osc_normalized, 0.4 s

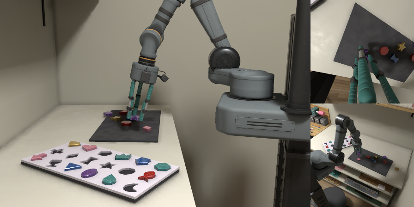R 481 -59 898, 21 5 -98, 97 -13 20, 38. Base. Camera 73 1086 1197, 27 -94 -20, -96 -28 0

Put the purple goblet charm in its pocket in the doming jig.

[0.160, 0.555, 0.002, -0.095, 0.050, 0.368, 0.55, 0.000, 0.000, 0.000]
